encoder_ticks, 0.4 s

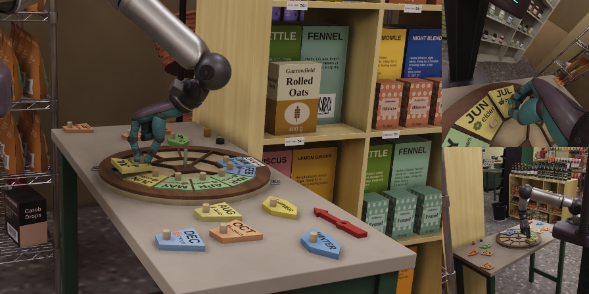R joints -30 76 -53 89 -114 -98 3, 426 31 53, -17 -1 -99, -67 73 11, 4, tips 15 35 125, 25 55 126, 6 54 125, -10 43 56, -22 42 51. Torso joints 688. Base. Camera 0 -1224 437, 42 87 -26, 90 -42 5
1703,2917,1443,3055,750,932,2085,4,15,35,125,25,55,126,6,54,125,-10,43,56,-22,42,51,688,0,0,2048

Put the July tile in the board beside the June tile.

1708,2936,1448,3035,760,930,2133,0,19,47,121,22,44,122,6,52,124,-11,42,56,-21,42,51,688,0,0,2048
